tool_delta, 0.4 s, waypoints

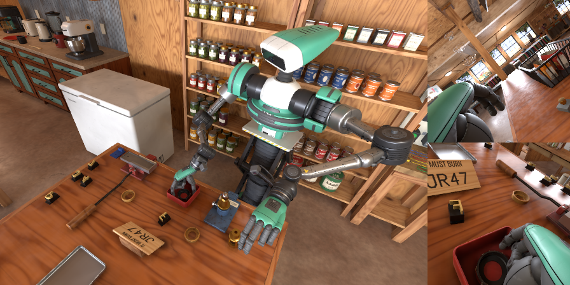R -93 776 597, 3 95 -32, -100 1 -9, 49, tips 15 3 124, 15 91 125, 6 43 73, -10 39 64, -22 40 57. L 123 552 271, -34 81 -47, 49 58 65, 46, tips 15 -16 124, 24 -77 125, 6 -77 125, -10 -40 66, -22 -39 59. Base. Camera 794, 4 62 78, 100 -6 0

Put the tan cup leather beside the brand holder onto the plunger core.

R512506463498501502501t500499500i500500500m500500501r500501502l500500503 L500500500500500500499t500500500i500500500r500500500 B500500500
